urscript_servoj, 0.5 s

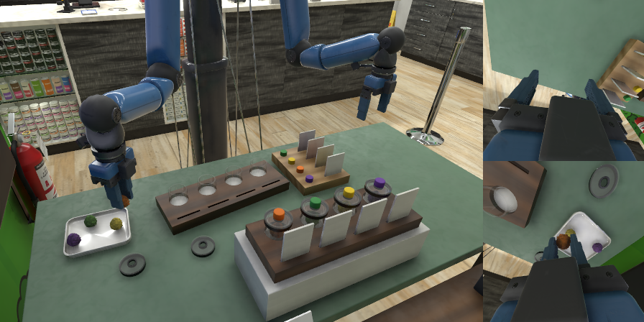R joints 45 7 97 0 -104 -82, 360 -500 955, 0 -1 -100, 60 -80 0, 28. L joints 12 7 108 0 -114 -12, 455 296 1012, 0 0 -100, 0 -100 0, 94. Torso joints 830. Base. Camera 1001 -597 1466, -68 47 -56, 56 83 1
servoj([0.7913, 0.1219, 1.6910, -0.0046, -1.8103, -1.4306]) # right
rq_move(180) # right
servoj([0.2109, 0.1176, 1.8790, -0.0009, -1.9965, -0.2119]) # left
rq_move(0) # left
set_torso([0.830])
set_base([0.000, 0.000, 0.0000])

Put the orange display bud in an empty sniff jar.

servoj([0.6130, -0.0100, 1.8845, 0.0007, -1.8796, -0.8774]) # right
rq_move(194) # right
set_base([0.000, 0.000, -0.0003])
